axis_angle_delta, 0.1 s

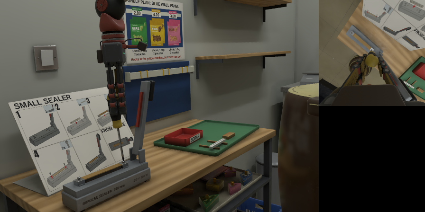R 500 389 241, -1 -1 -100, 91 -42 -1, 31. Camera -318 636 380, 90 -41 -17, -42 -90 -5

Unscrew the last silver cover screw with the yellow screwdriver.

position: -0.1 0.1 0.0; rotation: -0.03 -0.01 -1.00 28.5; gripper: 2.2
